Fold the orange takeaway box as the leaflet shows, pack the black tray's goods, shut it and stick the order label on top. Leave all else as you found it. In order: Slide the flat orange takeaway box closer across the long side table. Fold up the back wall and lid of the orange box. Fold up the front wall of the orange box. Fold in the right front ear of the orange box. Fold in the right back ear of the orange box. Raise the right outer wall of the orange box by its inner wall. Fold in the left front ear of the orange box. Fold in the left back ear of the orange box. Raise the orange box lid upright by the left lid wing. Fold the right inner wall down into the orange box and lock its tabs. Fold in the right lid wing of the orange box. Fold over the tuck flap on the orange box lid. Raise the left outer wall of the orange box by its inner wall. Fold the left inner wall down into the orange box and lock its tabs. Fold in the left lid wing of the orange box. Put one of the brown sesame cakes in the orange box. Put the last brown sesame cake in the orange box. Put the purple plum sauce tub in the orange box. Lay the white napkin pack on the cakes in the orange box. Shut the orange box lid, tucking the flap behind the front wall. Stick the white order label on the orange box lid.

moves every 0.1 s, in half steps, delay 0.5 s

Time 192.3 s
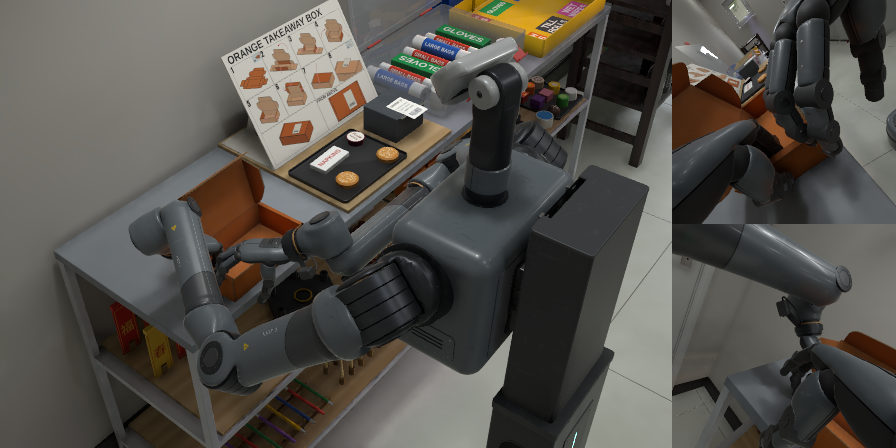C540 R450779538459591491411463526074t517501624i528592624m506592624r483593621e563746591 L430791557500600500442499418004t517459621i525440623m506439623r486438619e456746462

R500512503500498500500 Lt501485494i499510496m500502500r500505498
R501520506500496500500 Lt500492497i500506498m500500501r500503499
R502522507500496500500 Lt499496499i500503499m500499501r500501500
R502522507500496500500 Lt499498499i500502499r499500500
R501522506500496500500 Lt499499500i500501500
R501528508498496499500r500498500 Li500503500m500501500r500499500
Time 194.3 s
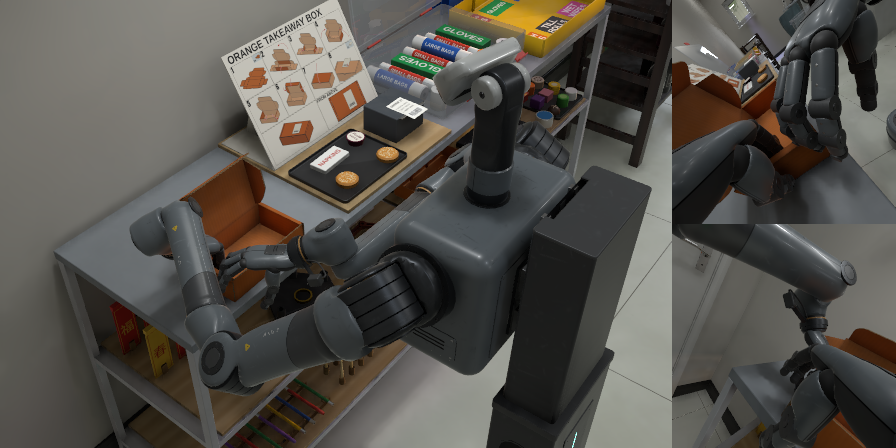C540 R451784539456589490411458519074t517501624i528592624m506592624r483599620e567748591 L430791557499600500442499418007t516461622i525438624m506437625r486435621e456746462

Rr502479502 L496458505501492498500t500511501i501492500m500494500r499494500
Rr502478501 L496446502500488497500t501511501m500496500r500496500
Rr502478501 L496452502500490497500i500496500r500499500
Rr502477501 L496478502t501505500
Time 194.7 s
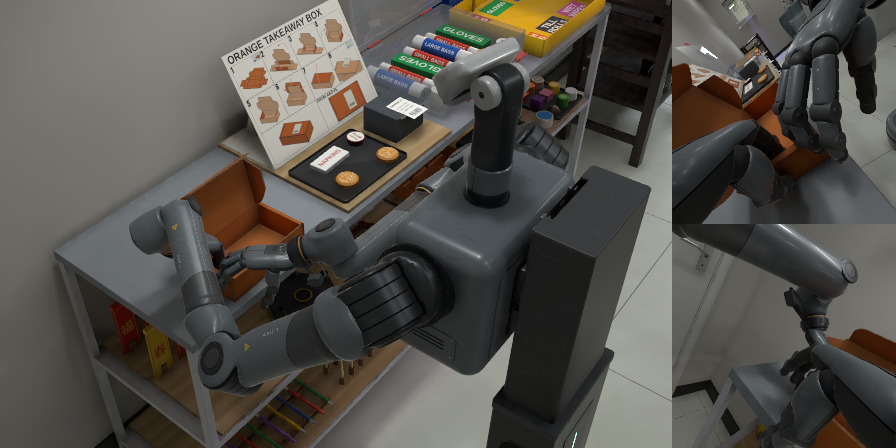C540 R450784539455589491411457518074t517501624i528592624m506592624r483598620e567748591 L430789556499600500442499418010t516462622i525437625m506436625r486434621e456746462

Rr502476500 L498498503i500501500
hold
Rr502475500
hold
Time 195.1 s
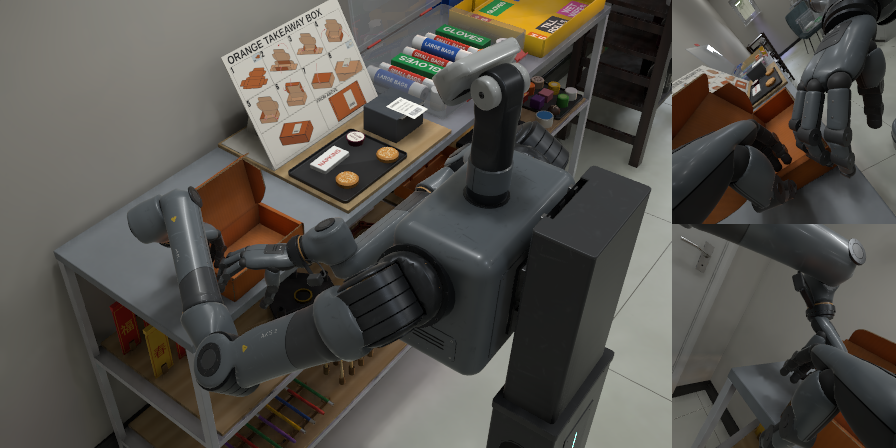C540 R450784539455589491411457518074t517501624i528592624m506592624r483597621e567748591 L430780556500600500447500415025t516471623i526430625m506430625r485428621e455745460

Rr502475500
Rr502474499 L498502503
hold
Rr502473499
L499502502
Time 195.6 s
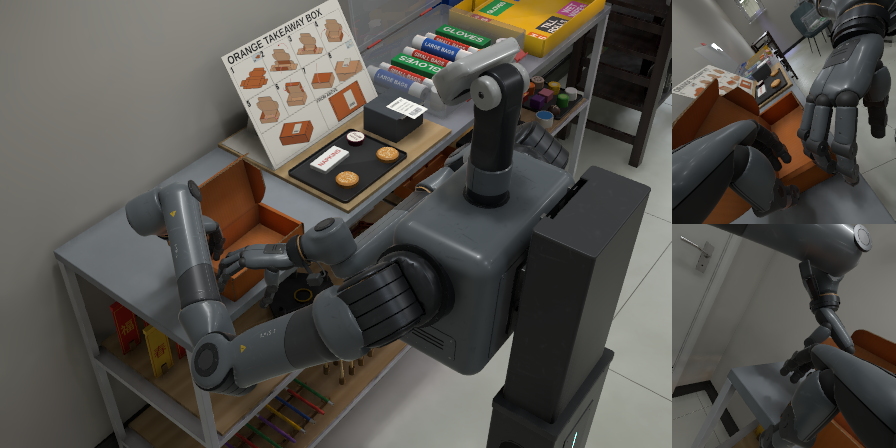C540 R450784539455589491411457518074t517501624i528592624m506592624r483595621e567748591 L430777556500600500448500414030t517476623i526430625m506430625r485429621e454744460

Rr502473499
R504528505t500497500i500503501m500503501r502475500 L495500496498496499500
R504510505t500492500i501508500m500508500r502480501e493486510 L487488465496482489500
R504490508m500507500r502481502e492476517 L475476433491466478500
R506476509492504487500r501485501e493470520 L469480431492456471500
R508466519494506485500i500501500r501490501e493462525 L469486451493454467500
R518466549496510479500r499506501e501446536 L470492470494452465500
R528474579497512470500r499516500 L471494478495452466500
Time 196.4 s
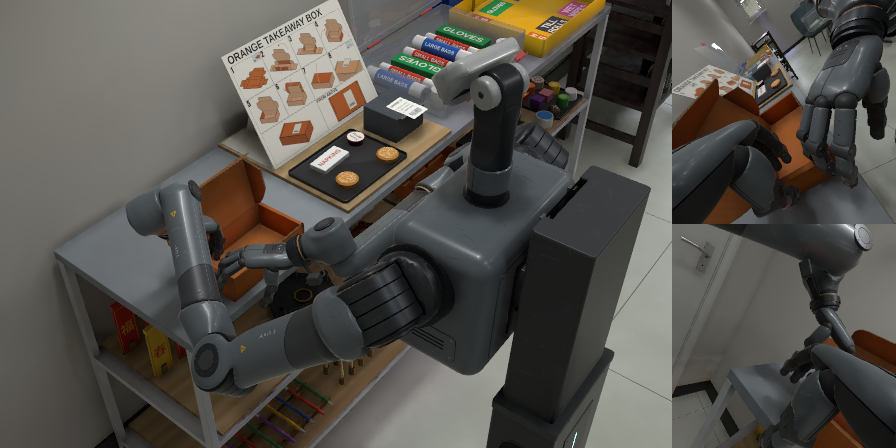C540 R450784539455589491411457518076t517501624i528593625m506593624r483595621e567748591 L430777556500600500449500414030t517476623i526430625m506430625r485429621e454744460

R533482593499512464500r498517499 L471496483497452468500
R531488594500510460500r499514498 L468496489501452468500
R523498595503502457500r499509498 L469498501509450469500
R514508591505492456500 L469498514512450471500
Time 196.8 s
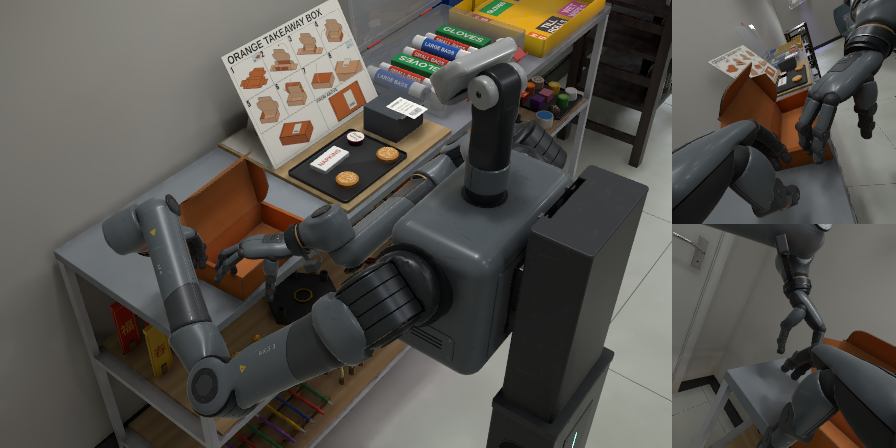C540 R451778542461592489409464521090t517493624i528600624m506599624r485577623e566742595 L425772543521598497477502403030t517476623i526430625m506430625r485429621e454745449

R507526573505490464500e478452509 L470498520513450472500
R505544549504494475500e480482500 L469498521513450472500
R505556524502496487500e486510495 L471498521515450474500
R502560507e493524492 L472500524514452475500
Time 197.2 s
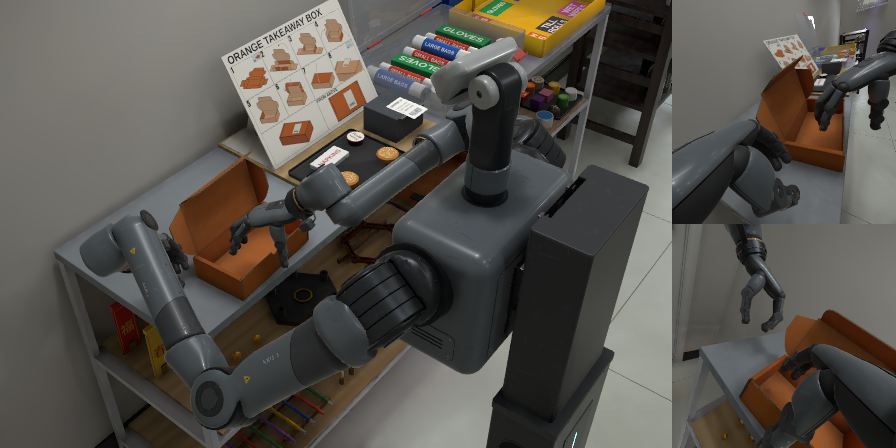C540 R459775561484598491405488530090t517493624i528600625m506600624r483595623e568726604 L419771539544589508515501401030t517476623i526430625m506430625r485429621e456748446

R500552500e496526492 L469504534512466481500
R501540498e499520494 L465506549507478488500
R500534500 L461512561
R500528500 L463514562
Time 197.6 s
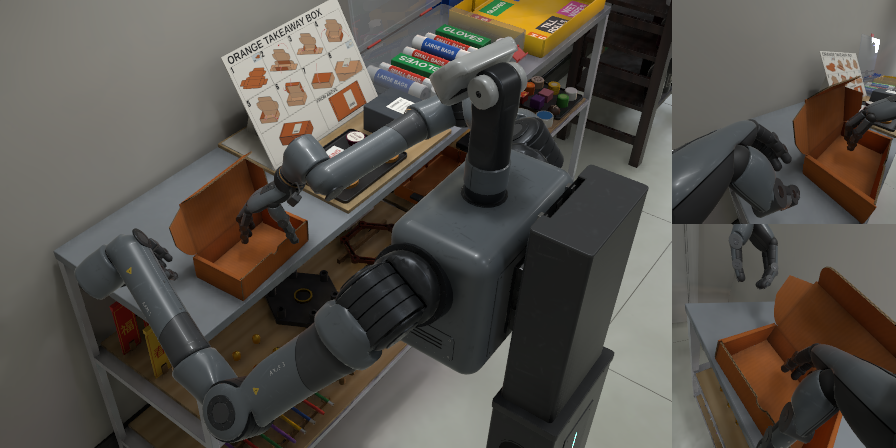C540 R461780577511599494404512524090t517493624i528600625m506600624r483600621e565716606 L413770544554576535551503414030t517476623i526430625m506430625r485429621e461752444

R504526501 L475510539
Rm500504502 L489506514
R506522499m500505502 L496504502
hold
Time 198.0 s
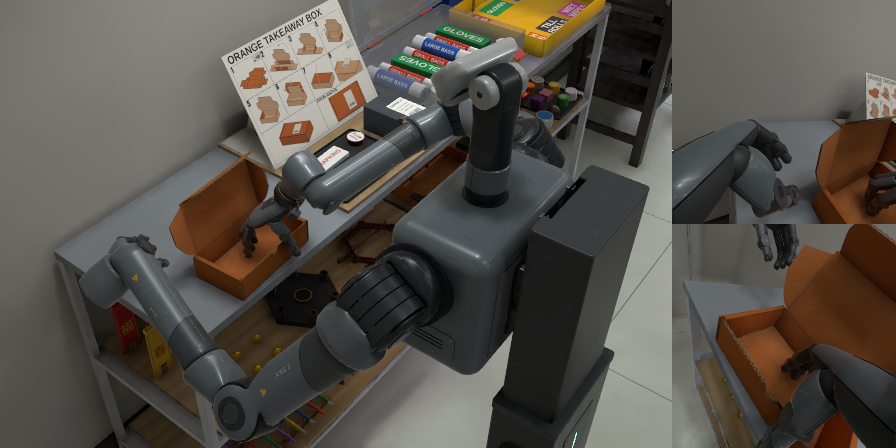C540 R462791577513599494404514523090t517493624i528600625m506600624r483600621e563721605 L405770552553564555572500431030t517476623i526430625m506430625r485429621e463755449

Rm500506502 L497502500500498500500
R504524501m500507502
R504528501m500508502
hold
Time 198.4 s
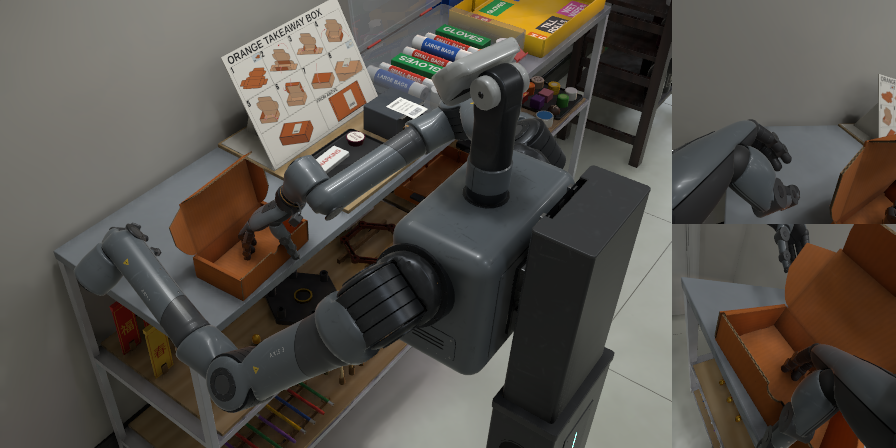C540 R461792578510599496403511523089t517493624i528600625m506597623r483600621e564722604 L401772561553564556573500432030t517476623i526430625m506430625r485429621e460751458

R506530499m500510502
Rm500511502
hold
R504530501m500512501
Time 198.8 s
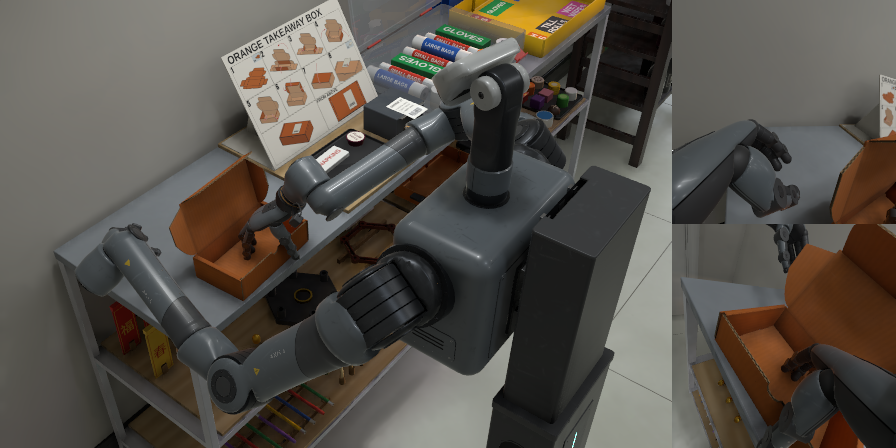C540 R461792578509600496403510523088t517493624i528600625m506596624r483600621e564723604 L400771560552564557574500432030t517476623i526430625m506430625r485429621e460752458

Rm500513501
Rm500514500 L498506506
R504532501 L509508517500498500500
Rm500515500 L525512527500494500500
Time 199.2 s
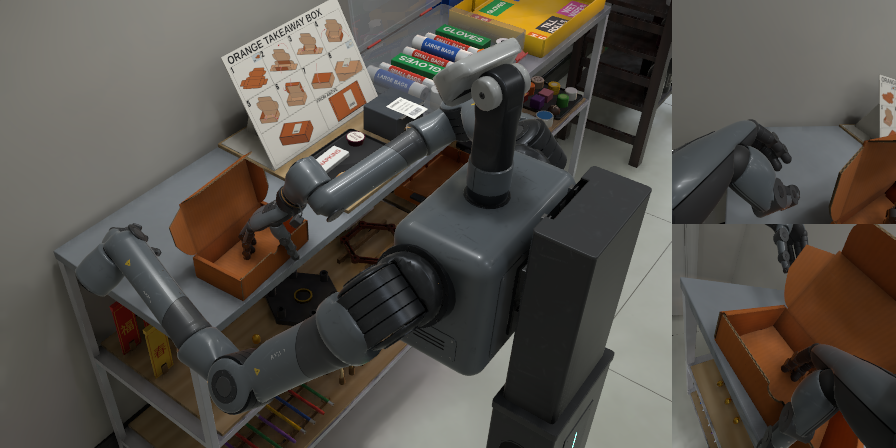C540 R461792577508600497403509524088t517493624i528600625m506596624r483600621e564723604 L401771560552564557574500432030t517476623i526430625m506430625r485429621e460752458

Rm500516500 L533510525500494500500
Rm500517500 L532508517498496499500
L533504503
Rm500517499 L534500491501498498500
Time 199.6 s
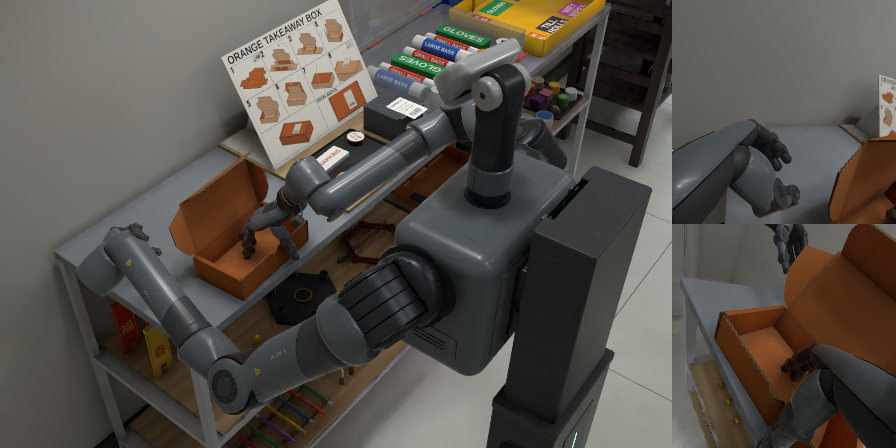C540 R461792577508600497403509524088t517493624i528600625m506596625r483600621e564723604 L401771561552564557574500433030t517476623i526430625m506430625r485429621e460752458

Rm500518499 L535498487
Rm500519499 L537496488t500501501
L537494498
R502530501m500520498 L537494511t501504501
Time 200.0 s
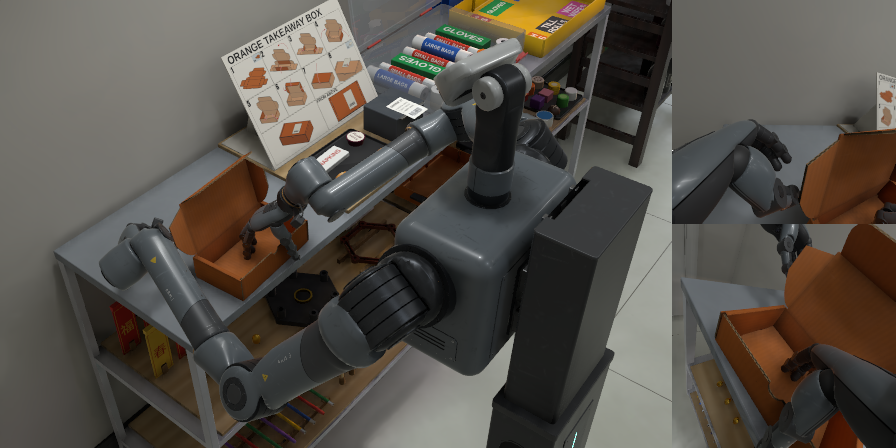C540 R461792577508600497403508524089t517493624i528600625m506597625r483600621e564723604 L409772564549565558576500435030t517476623i526430625m506430625r485429621e464756457

Rm500521498 L533494525t502505501
R503530502 L528494536498502499500t503506501
Rm500522498 L520496546
L512502547
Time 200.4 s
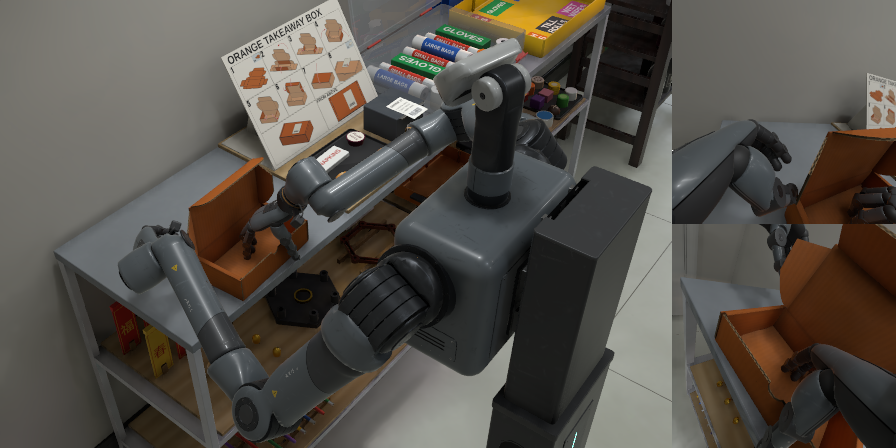C540 R461792577508600497403508524089t517493624i528600625m506597625r483600621e564723604 L418770561549564559577501436027t516473623i526430625m506430625r485429621e469760451

L503504532
Rm500521497 Lt502500500
hold
Rm500509499 Lt502499500
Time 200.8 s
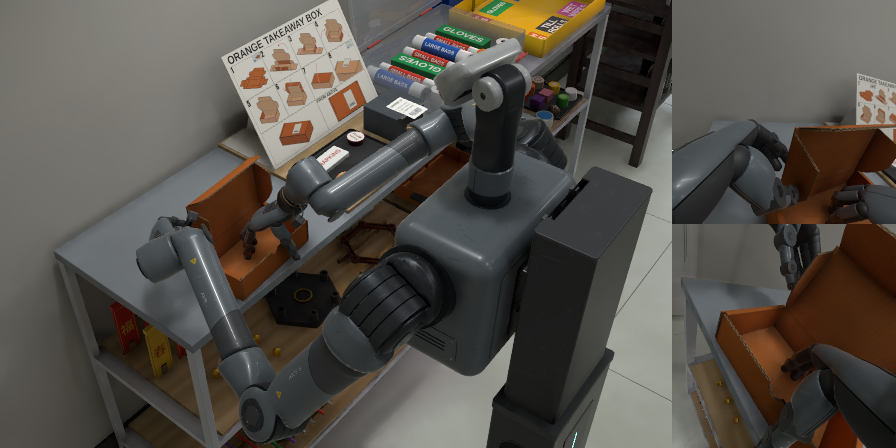C540 R462792577508600497403509524089t517493624i528600625m506598625r483600621e564723604 L425768566549564559577501436031t516477624i526430625m506430625r485429621e471762451

Rm500501501 Lt501498500i500502500
R504528501m500496502
Rm500492503 Lt501497500i500503500
R504530501m500489504 Lm500501500
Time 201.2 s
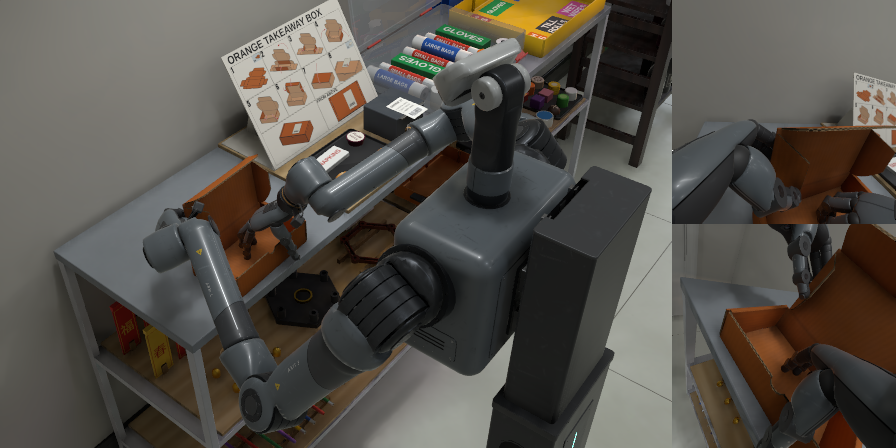C540 R461792578508600497403508524096t517493624i528600625m506613623r483600621e565723604 L426768570549564559576500436034t517479624i526429625m506430625r485429621e471762456

Rm500485504 L498506506t500498500i500502500m500505500r500505500
Rm500482504 L497506508
Rm500480504 L496506509t500496499i500503499m500500499r501506500
R508532499495502486500i500502500m500477504 L496508509498502499500t501479494i499512497m500503498
R510532500i500503500m500474503 L496508509t503464487i498519494m500507497
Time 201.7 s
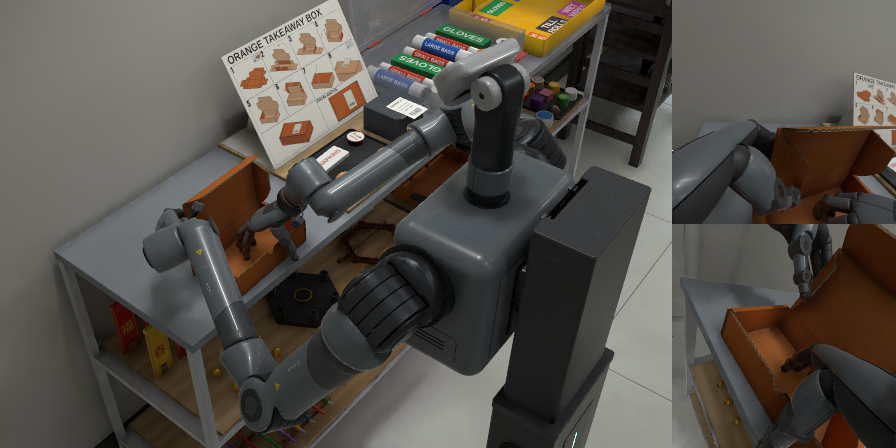C540 R461792578507600496403508523096t517493624i528599625m506618622r483600621e565724604 L426768570549564559576500436033t517479624i526429625m506430625r485429621e471762456

Ri500504499m500472503 L497506508500502500500t505459481i498524491m500511496
Ri500503499m500473502 L497506508t504473487i498521492
Rm500477502 L495504506t503480491i498523491m500508498r500504500
Ri500501500m500481502 L495504506i498524490m500508498
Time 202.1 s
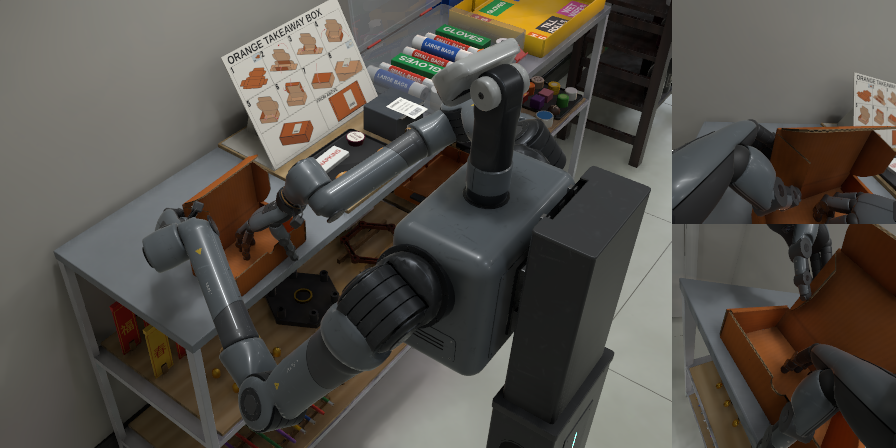C540 R460792578507600496403507523096t517493624i528597625m506615622r483600621e565724604 L426768571549564559576500436031t517478624i526430625m506432625r486434621e471762456

Ri500499500m500485503 L496506509500502500500t503479490i498524490m500509498r500504500
R512534501t499502500m500487503 L497508510t503477488i498525489m500510496r500504500
Rm500488503 L497508510498502499500t503476488i498525489
Rm500490503 L500510510
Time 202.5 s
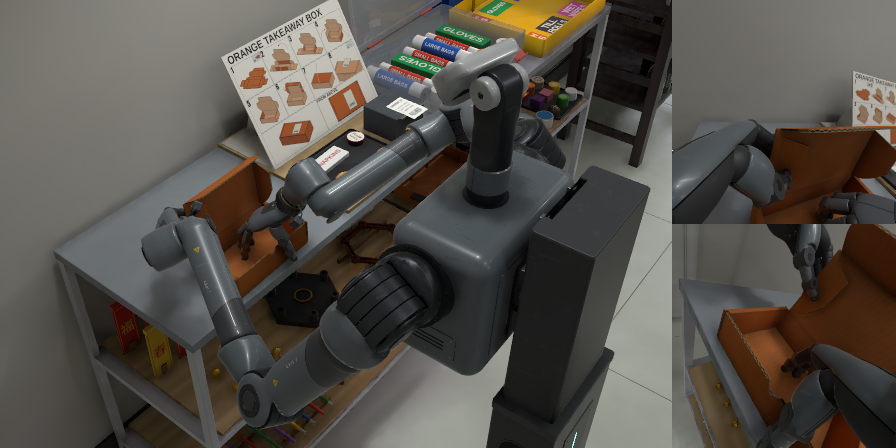C540 R460792577507600497403507523091t517493624i528600625m506601623r483600621e564724604 L426769572550564558575500434000t518455618i525438623m506439622r486436621e470761457

R514536501m500491503
Rm500492503
Rm500493503
Rm500494503 Lt503478489
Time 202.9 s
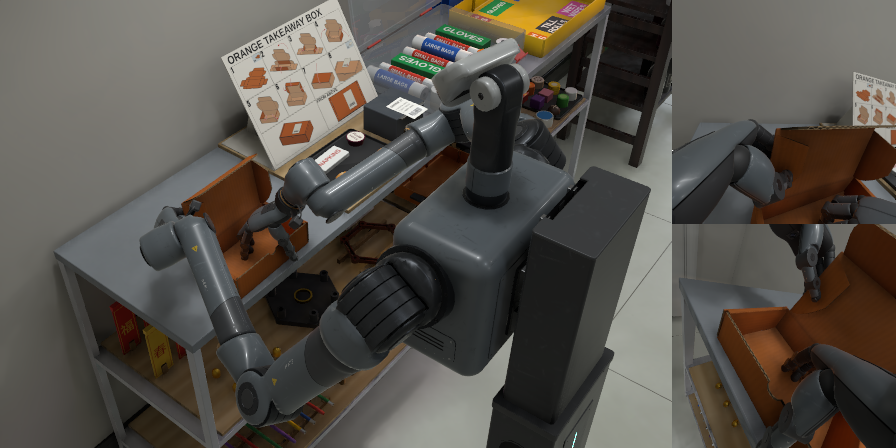C540 R460792577507600497403507523089t517492623i528600625m506595624r483600621e564724604 L425769573550564558575500434000t518457619i525440624m506442623r486441621e470760458

Rm500495503 L502510507t501489495i499512495m500504498
Rm500496503 L502510504t500501500i500500501m500499500
Rt500499500m500497503 L502510504i500499500r500499500
Rm500498503 L500510503t500502500i500499500m500499500r500498500
Rm500499503 L496506495t500502500i500499499m500498500r500497500
R512536501m500500503 L489502484t500503500i500498500m500497500r500496500
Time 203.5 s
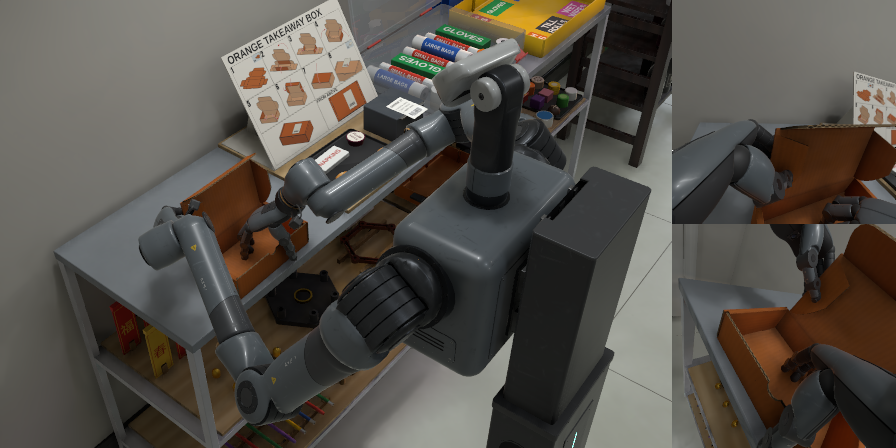C540 R460792577507600497403507524087t516494623i528600625m506595624r483600621e564724604 L425769573551564558575500434000t518457620i525440624m506442623r487443621e470760459

L481498475t499514502i501491499m500490500r499490500
R510536503m500501503 L476492469t499524503i502484500m500484501r499485500
L473490467t499532502i502477499m500478500r498481500
Rm500502503 L473492467t499524501i502481500m500480500r498479500
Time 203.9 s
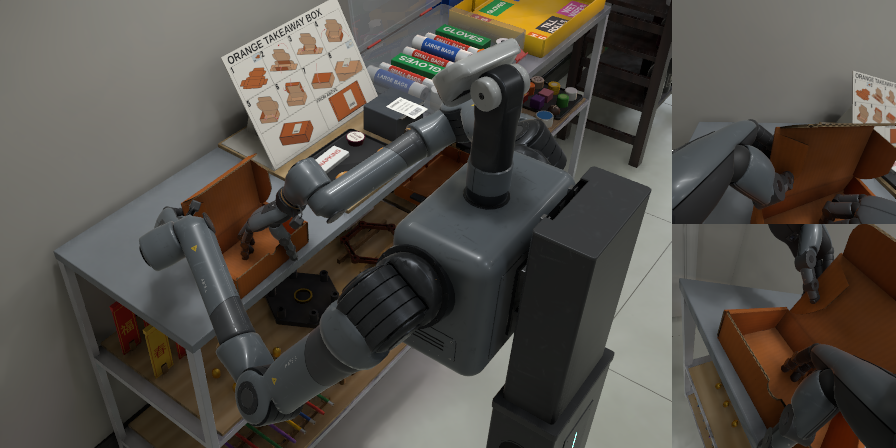C540 R460792577507600497403507523088t516493623i528600625m506596625r483600621e564724604 L425769573551564557575500434005t518459620i525437625m506439623r486442621e470760458

R510534503m500503502 L470486460t500517500i501486500m500485500r498482500
Rm500504502 L469480449i500495501m500492501
Rm500504502 L464476438t500504501
Rm500505502 L464472432i500501500
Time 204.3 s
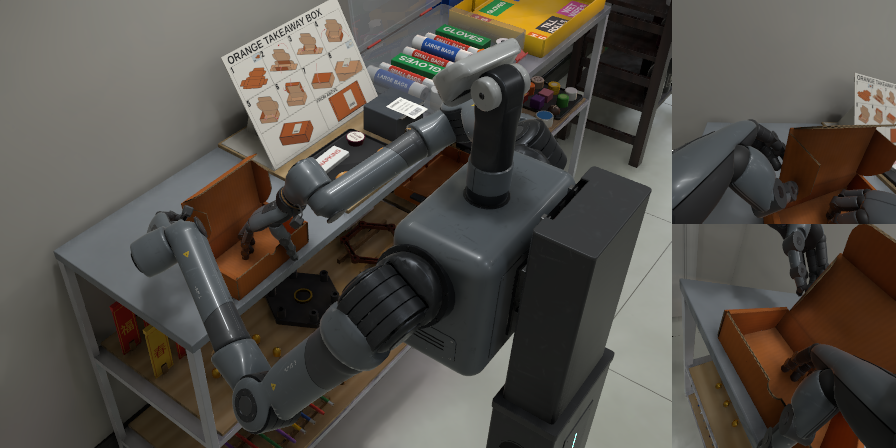C540 R460792577507600497403507523088t516493623i528600625m506596625r483600621e564724604 L422767567551564557575500434036t517477623i526424624m506426624r485429621e469760455

L470478450r500499500
Rm500506501 L485494481
Rm500507501
hold
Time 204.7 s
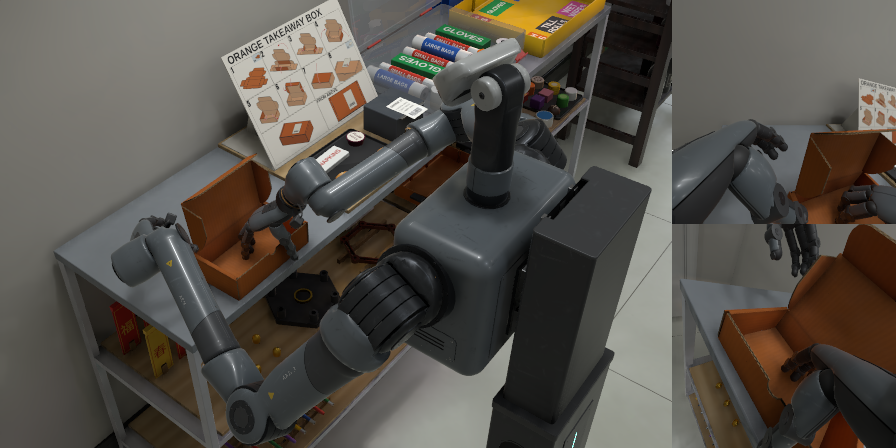C540 R460792577507600497403508524089t516493623i528600625m506597625r483600621e564724604 L417763556551564557575500434075t517498623i528407625m506408624r483409621e467759449

R508534503m500507501
Rm500508501
hold
Rm500508501 L492506507
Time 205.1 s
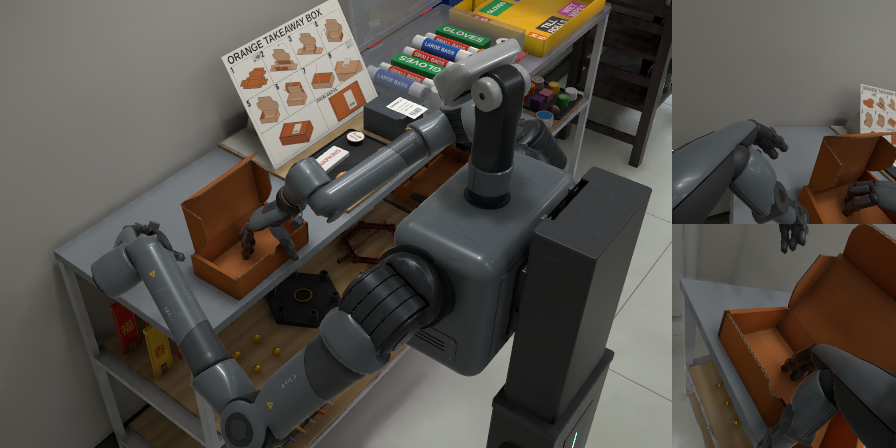C540 R461792577507600497403508524089t516493623i528600625m506597625r483600621e564724604 L412759546551564557575500434075t517499624i528408625m506407625r483408621e466757442

Rm500509500 L492506504
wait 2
Rm500509501
R506526502t501504500i500496500m500499501r500497500 L496508505501500496500t500504500i500496500m500496500r500496500
R507506500t501506500i499494500m500495501r501492500 L499522504507498485500t500510499i501490500m500490500r499490500
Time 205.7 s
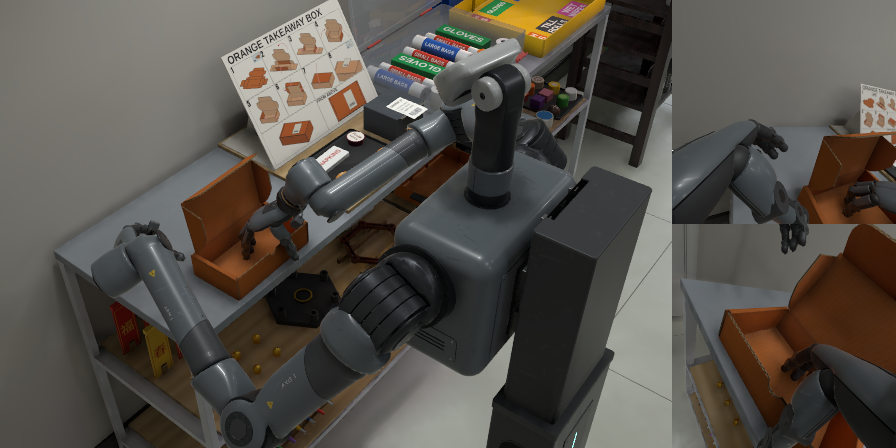C540 R461792577507600497403508524089t516493623i528600625m506598625r483600621e564724604 L412759547551564557575500434075t517499624i528408625m506407625r483408621e466757443

R507480500m500494501r500495500 L502536504511498476500t500512498i501491500m500487500
R508452496t500505500i499495500m500494501r500496500 L504540501513498470500i501494500r499491500
R515430494498502496500t500505500i500496500m500495500r500496500 L510536500514498468500i500496499
R530432500500510500500t500502500i500499500m500500499e522458514 L511536498514498468500
R543444513502520501500t500513501i499493501m500496500e537466513 L510538500513498470500
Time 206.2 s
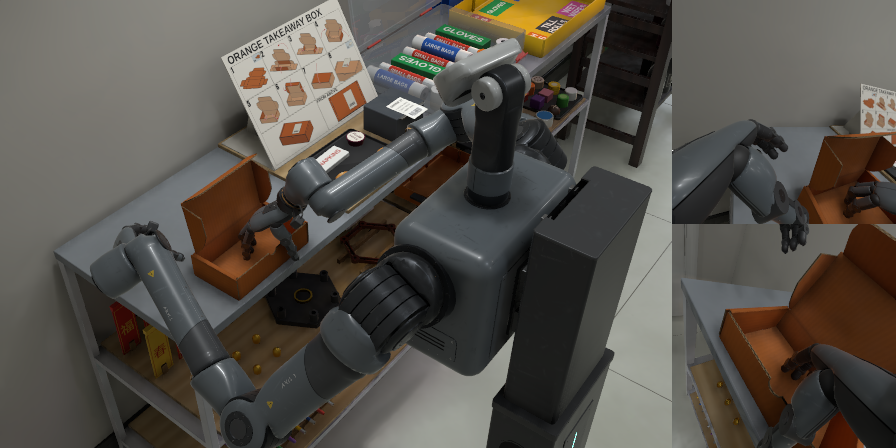C540 R461792577508600497403508524089t516494624i528599625m506600624r483600621e564723604 L412759547552564557575500434077t517500624i528407625m506407625r483407621e466757443

R557462531503530502500t500501500i500499500e556476512 L509538502513498470500
R571476549505534504500t500509500i500494500 L509540502513498470500
R578484569505524504500t500496499i500502499 L510538500513496470500
R579492588505510504500i500502500 L510534500512496471500
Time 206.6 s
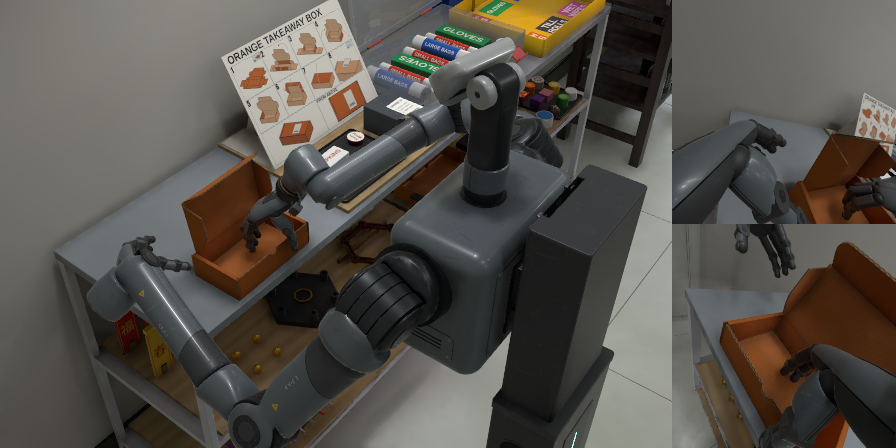C540 R463783576512599495404513524075t517501624i528592625m506594625r483593621e566718606 L413766547562545564575490434096t517511622i529397624m506394625r482395621e470761444

R578498599502500504500 L506520499
R576502605500498503500e591444486 L501506498502500497500
R570502609502498501500e572444482 L500500497500500500500
R566504611 L498502499
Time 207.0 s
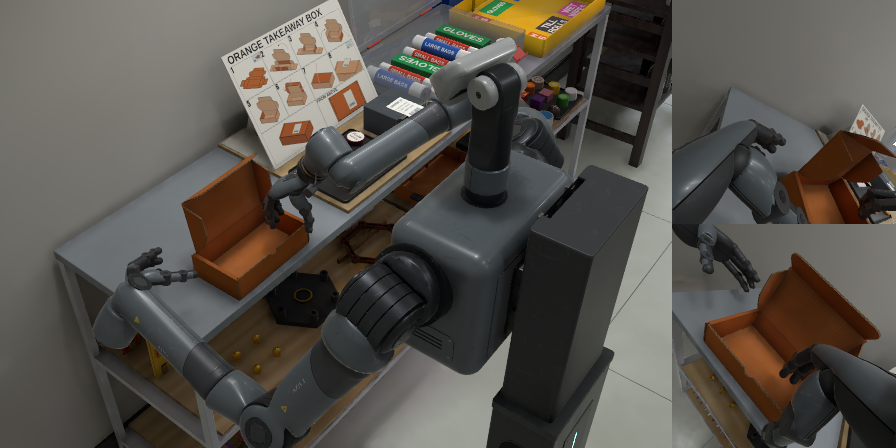C540 R475774583508600495411510544065t517507624i527588625m506590625r484590621e578712609 L415774548570523568572479434096t517512622i529395624m506394625r482394621e473764447

R564506611
R567506614
R567504614
R567504614
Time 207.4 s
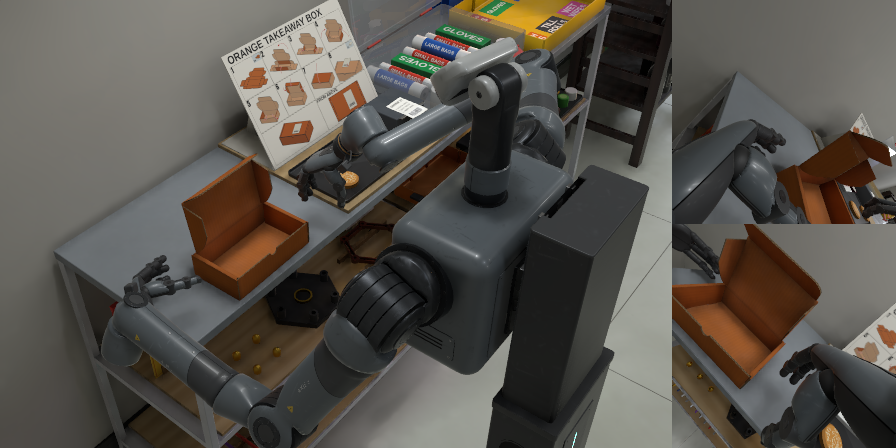C540 R492773604505600497412506547069t517504623i527590625m506590625r484590621e599702607 L417778548571510570570474433096t517512622i529395624m506394625r482394621e476765448

R566504611
R568504612 L500500500
R568504612
R561504602 L502500501
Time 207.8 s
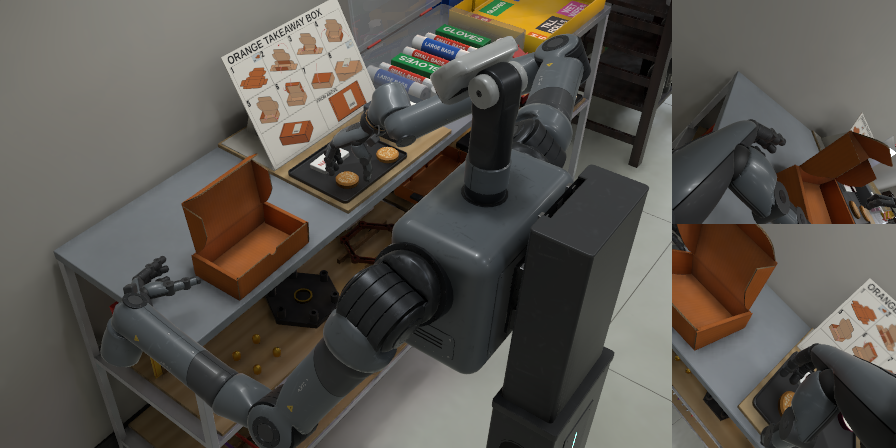C540 R506774628505600497412506546069t517504623i527590625m506590625r484590621e610694603 L417778548571510570570474433096t517512622i529395624m506394625r482394621e476764448

R535502559
hold
hold
R498500496 L498500496
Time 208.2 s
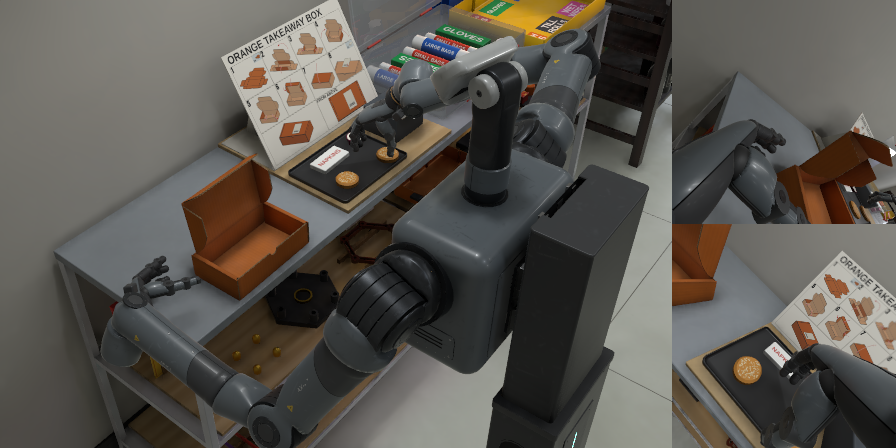C540 R521775653505600497412506547069t517504623i527590625m506590625r484590621e612691602 L417778547571510570570474433096t517512622i529395624m506394625r482394621e476764448

hold
hold
R503502500 L503498500
L505496496
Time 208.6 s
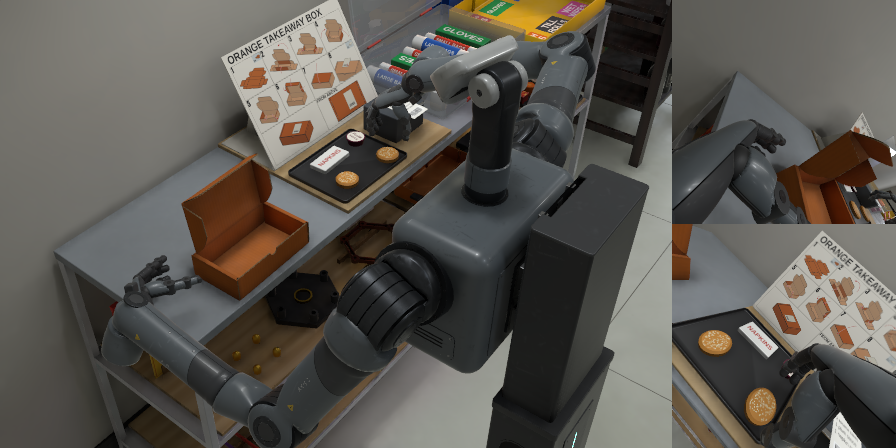C540 R529775667505600497412505547069t517504623i527590625m506590625r484590621e611693603 L417778548571510570570474434096t517512622i529395624m506394625r482394621e476765448

hold
L501498498
hold
hold
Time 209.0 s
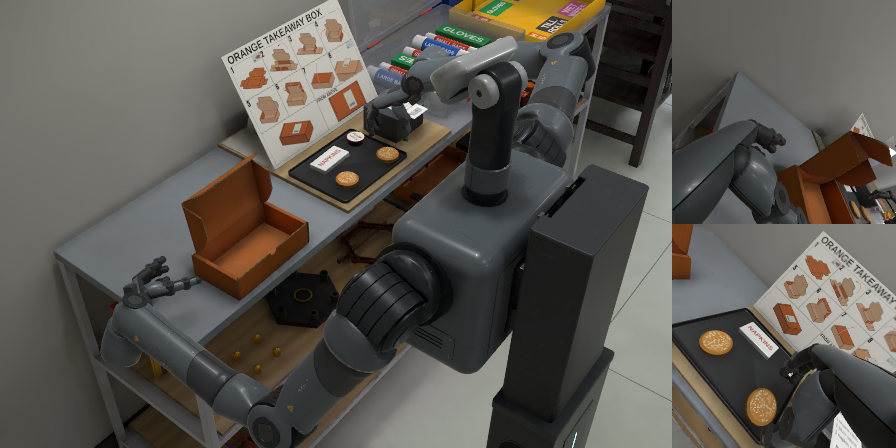C540 R529775667505600497412506547069t517504623i527590625m506590625r484590621e611693603 L417778547571510570570474433096t517512622i529395624m506394625r482394621e476764448

hold
L500500500
hold
hold
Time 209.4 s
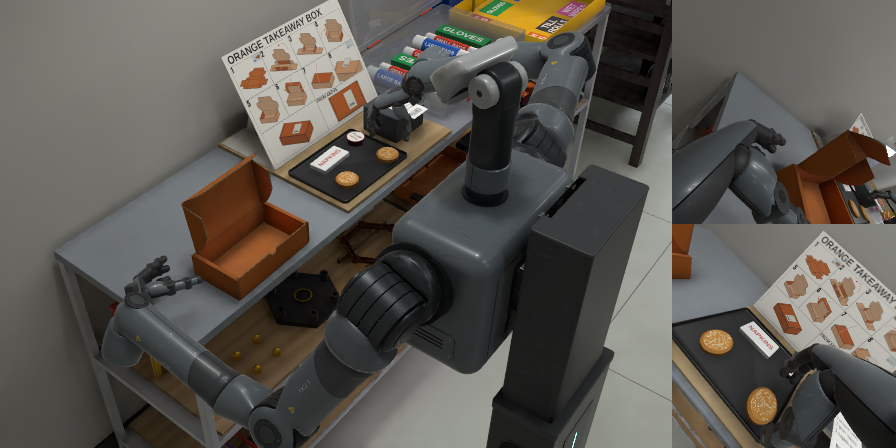C540 R530775667505600497412506547069t517504623i527590625m506590625r484590621e611693603 L417777547571510570570474433096t517512622i529395624m506394625r482394621e476765448

R498518496500500503500
R494544491504500508500
R494554491504500508500
R496544495e492512504
R494528501502500501500
R488514506
R481508508 L500500497
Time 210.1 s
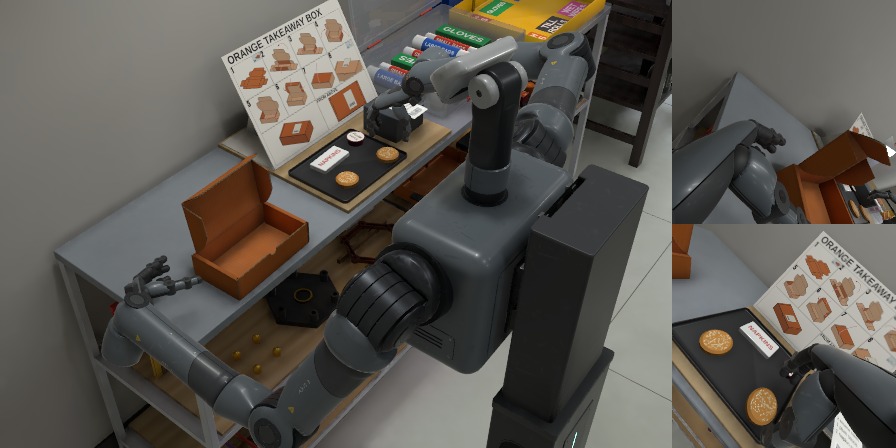C540 R529777667504600498412505547069t517504623i527590625m506590625r484590621e611693603 L417777547571510570570474433096t517512622i529395624m506394625r482394621e476765448

R477502510
R479498511
R477498510
R483500509
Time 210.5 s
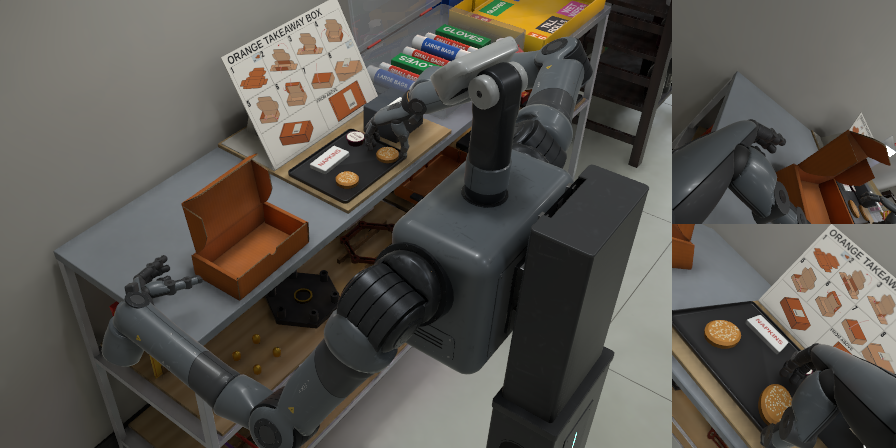C540 R528786666500600500412501547069t517504623i527590625m506590625r484590621e609696604 L417777547571510570570474433096t517512622i529395624m506394625r482394621e476765448

R488502506
R499502502
R508502496
R514510495
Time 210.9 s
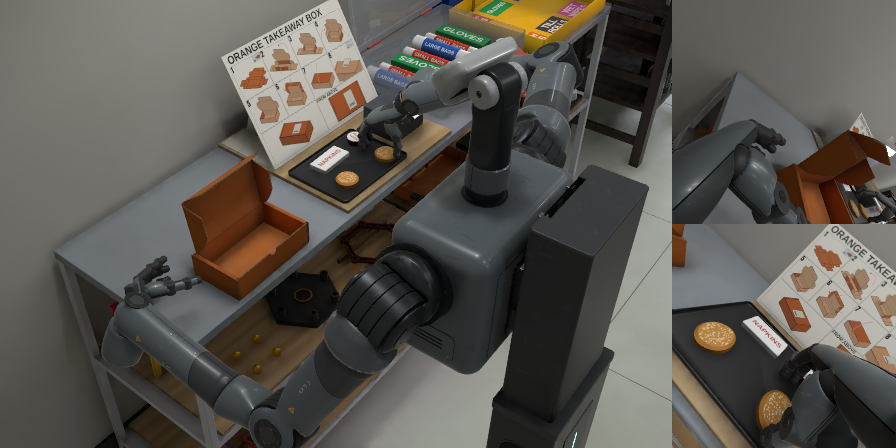C540 R523787668500600500412500547069t517504623i527590625m506590625r484590621e606699605 L417777547571510570570474433096t517512622i529395624m506394625r482394621e476765447

R511518496
R505518496
L499500502
hold
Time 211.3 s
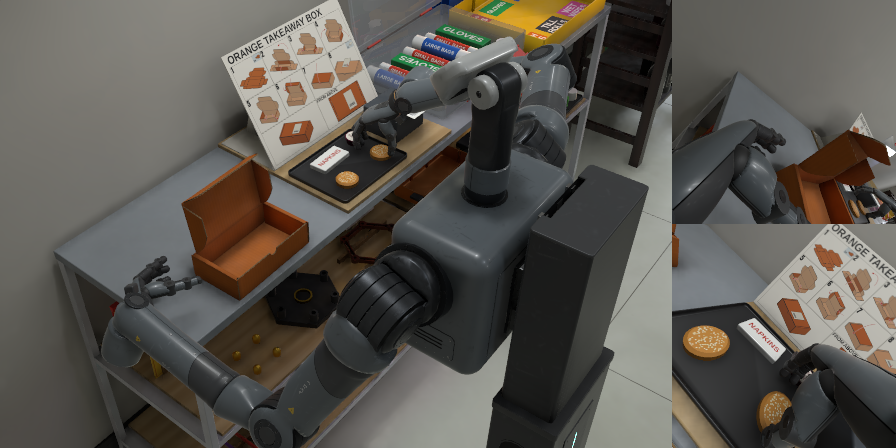C540 R521787669500600500412500547069t517504623i527590625m506590625r484590621e604701606 L417777547571510570570474433096t517512622i529395624m506394625r482394621e476765447

hold
Rm500501500
L500500500
hold
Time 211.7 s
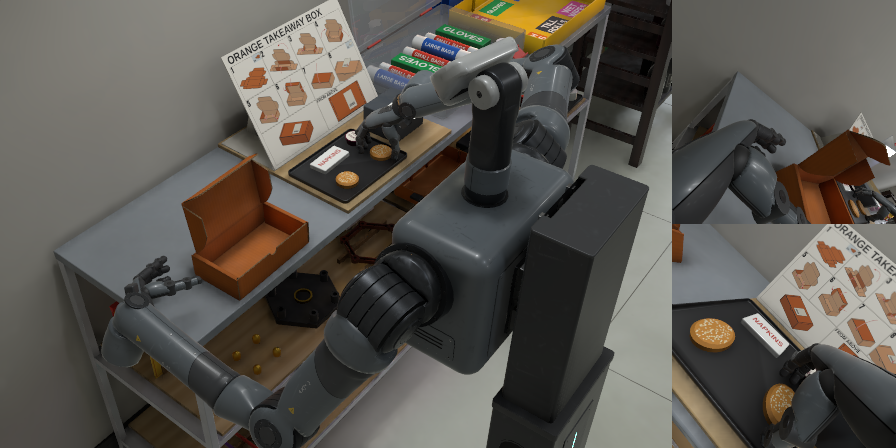C540 R523790668500600500412500547069t517504623i527590625m506590625r484590621e605701606 L417777547571510570570474433096t517512622i529395624m506394625r482394621e476765447

Rt500506500i500496500m500495500r500496500
R498500499t500507500r500495500 L500500500
R498498499i500496500
Rt500506500i500495500m500495500r500495500
R503498500m500495500r500495500
Rt500504500i500495500m500495500r500495500
Rt500504500i500495500m500495500r500495500
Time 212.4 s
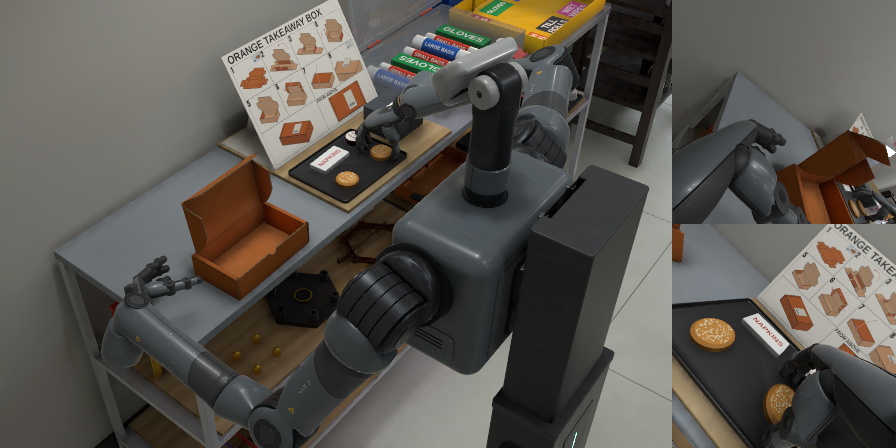C540 R523790668500600500412500547066t517506623i527588625m506588624r484588621e605701606 L417777547571510570570474433096t517512622i529395624m506394625r482394621e476765448

Rt500499500i500495500m500501500r500495500
Ri500495500r500495500
Ri500495500r500495500
Ri500495500r500495500
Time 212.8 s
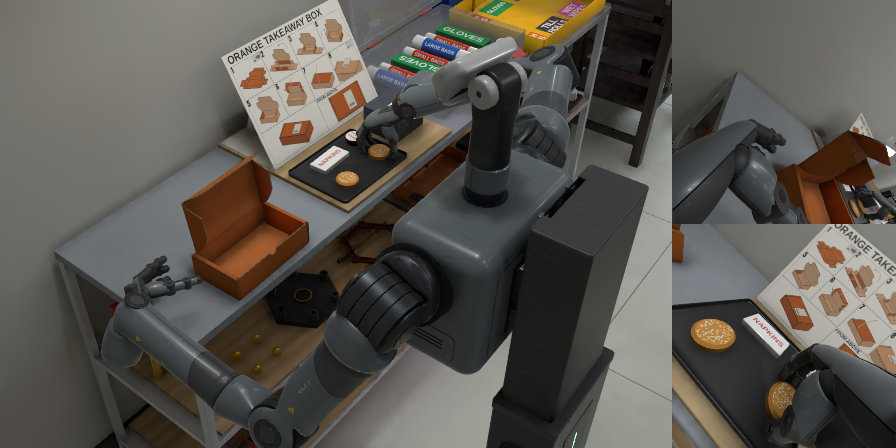C540 R523790668500600500412500547053t517513623i527583625m506582624r484582621e605701606 L417777547571510570570474433096t517512622i529395624m506394625r482394621e476765448

Rt500501500i500499500r500498500
R500496500t500506500i500499500m500499500
R500484500t500509500i500498500m500498500
R500470500i500497499
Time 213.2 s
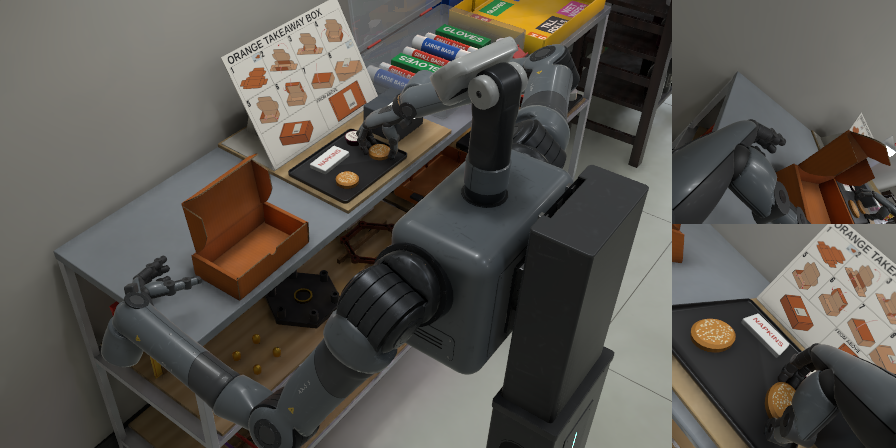C540 R523790668500600500412500547052t517512623i526578625m506582624r485576621e605701606 L417777547571510570570474433096t517512622i529395624m506394625r482394621e476765448

R500456500i500494499m500497500r500499500
R498446499
R500438500t501506500
R500444500
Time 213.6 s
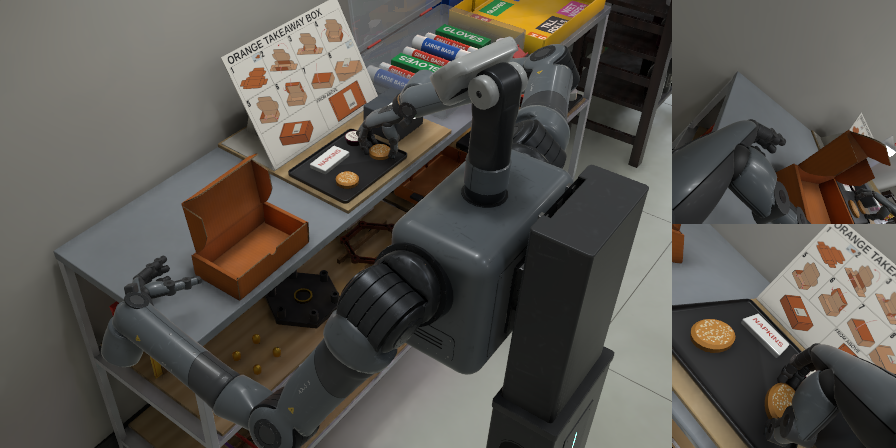C540 R523789668500600500412501547050t517513623i526576625m506582624r485573621e605701606 L417777547571510570570474433096t517512622i529395624m506394625r482394621e476765448

R500468500
hold
R500500500
hold
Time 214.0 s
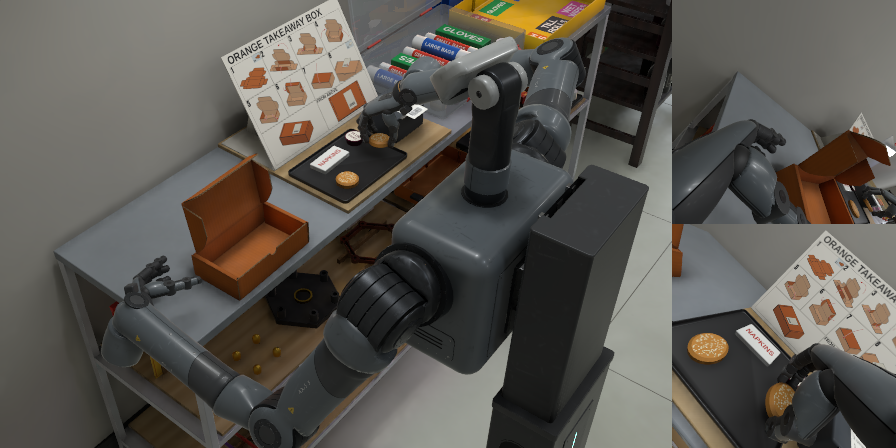C540 R523779668500600500412500547047t516514624i526576625m506581625r485573621e607697605 L417777547571510570570474433096t517512622i529395624m506394625r482394621e476765448

Rt501507499i500494499m500498500r500499500
hold
R498500499
hold
